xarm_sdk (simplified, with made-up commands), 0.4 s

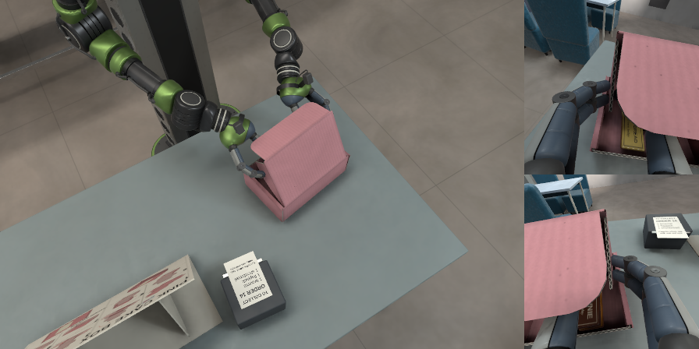R 530 -112 141, 90 -6 -44, -8 -100 -3, 0, tips 0 -9 144, 12 6 145, -12 6 145. L 526 97 139, 90 6 -44, 9 -100 4, 4, tips 0 11 145, 12 -10 145, -12 -10 146. Base. Camera 927 -395 1004, -40 28 -87, 64 77 -4
right.set_servo_cartesian([530.2, -112.3, 140.8, -175.6, -64.1, -8.4])
right.set_gripper_position(0)
right.move_thumb(0.0, -8.7, 144.2)
right.move_index(11.5, 6.1, 145.0)
right.move_middle(-11.5, 6.2, 145.1)
left.set_servo_cartesian([526.0, 97.4, 139.0, 174.9, -64.0, 9.5])
left.set_gripper_position(25)
left.move_thumb(0.0, 10.9, 144.6)
left.move_index(11.5, -10.1, 145.4)
left.move_middle(-11.5, -9.6, 146.0)
base.move(0.0, 0.0, 0.0)

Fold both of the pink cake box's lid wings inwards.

right.set_servo_cartesian([529.8, -117.8, 140.0, -179.3, -63.2, 0.0])
right.move_thumb(0.0, 3.4, 138.3)
right.move_index(11.5, -8.5, 138.8)
right.move_middle(-11.5, -1.2, 141.8)
left.set_servo_cartesian([505.9, 104.1, 138.9, 179.8, -62.8, 0.9])
left.set_gripper_position(140)
left.move_thumb(0.0, 18.0, 145.1)
left.move_index(11.5, -17.7, 145.9)
left.move_middle(-11.5, -20.3, 146.1)
base.move(0.1, -0.1, 0.0)
